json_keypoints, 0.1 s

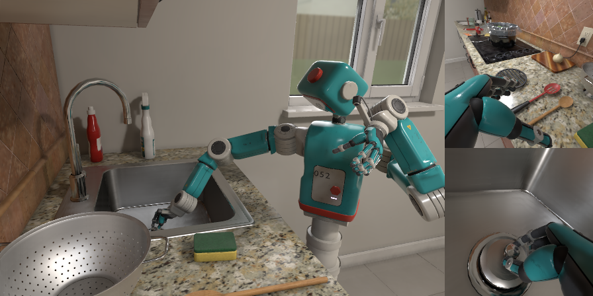R 298 -510 26, 41 -22 -88, -41 -91 3, 7, tips 9 20 82, 10 44 83, 4 30 41, -6 28 37, -14 27 34. L 358 59 418, 46 -69 -56, -82 -57 4, 63, tips 10 8 81, 14 -69 82, 3 -70 83, -8 -70 80, -19 -69 68. Camera 951 111 612, -83 -46 -31, -49 87 2
{"right": {"points": [248.6, -483.7, 132.1, 303.8, -497.9, 25.6, 292.8, -522.2, 26.5], "thumb": [9.3, 20.3, 81.8], "index": [10.3, 44.1, 82.8], "middle": [4.0, 29.6, 41.1], "ring": [-6.3, 28.0, 36.9], "little": [-14.4, 27.3, 33.9]}, "left": {"points": [303.5, 141.7, 484.7, 324.3, 35.0, 419.0, 392.6, 82.7, 416.0], "thumb": [9.9, 7.6, 81.3], "index": [13.9, -69.4, 82.1], "middle": [2.6, -69.7, 82.7], "ring": [-8.3, -70.2, 80.2], "little": [-18.6, -68.6, 67.6]}}

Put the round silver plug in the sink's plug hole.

{"right": {"points": [248.4, -483.6, 127.9, 302.3, -500.9, 21.6, 294.0, -519.1, 22.2], "thumb": [13.0, 46.1, 69.0], "index": [14.7, 18.2, 69.8], "ring": [-6.3, 28.1, 36.7], "little": [-14.2, 27.3, 33.9]}, "left": {"points": [303.5, 141.8, 484.5, 324.3, 35.0, 419.0, 392.7, 82.7, 416.0]}}
